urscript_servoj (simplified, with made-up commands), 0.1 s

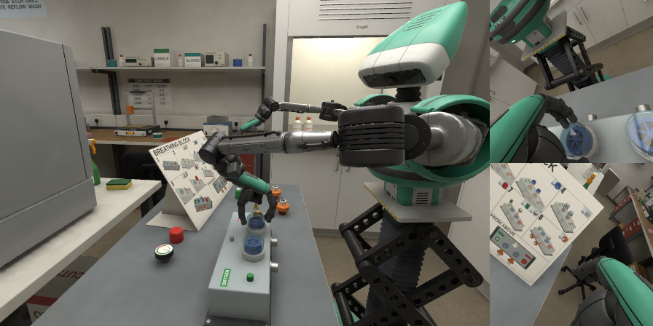R joints 99 74 -87 105 -107 65 -146, 544 -337 193, 0 0 -100, 100 0 0, 96, tips 15 -12 123, 21 106 124, 4 106 125, -13 107 122, -28 104 102. L joints 105 41 -110 75 131 -99 -124, 465 213 116, 0 -1 -100, 91 42 0, 51, tips 16 -13 124, 24 -80 126, 6 -79 126, -10 -43 56, -22 -42 51. Torso joints 271. Base. Camera 432 799 438, 10 -95 -28, -99 -11 1
right: servoj([1.7327, 1.2972, -1.5109, 1.8341, -1.8691, 1.1356, -2.5431])
right: rq_move(0)
right: set_thumb([0.015, -0.012, 0.123])
right: set_index([0.021, 0.106, 0.124])
right: set_middle([0.004, 0.106, 0.125])
right: set_ring([-0.013, 0.107, 0.122])
right: set_little([-0.028, 0.104, 0.102])
left: servoj([1.8278, 0.7110, -1.9120, 1.3082, 2.2889, -1.7363, -2.1639])
left: rq_move(119)
left: set_thumb([0.016, -0.013, 0.124])
left: set_index([0.024, -0.080, 0.126])
left: set_middle([0.006, -0.079, 0.126])
left: set_ring([-0.010, -0.043, 0.056])
left: set_little([-0.022, -0.042, 0.051])
set_torso([0.271])
set_base([0.000, 0.000, 0.0000])

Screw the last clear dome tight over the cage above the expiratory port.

left: servoj([1.8502, 0.9000, -1.9154, 1.4693, 2.3584, -1.4428, -1.7369])
left: rq_move(89)
left: set_thumb([0.015, -0.008, 0.124])
left: set_index([0.024, -0.085, 0.126])
left: set_middle([0.006, -0.086, 0.126])
left: set_ring([-0.010, -0.042, 0.061])
left: set_little([-0.022, -0.040, 0.055])
set_base([0.000, 0.000, 0.0004])
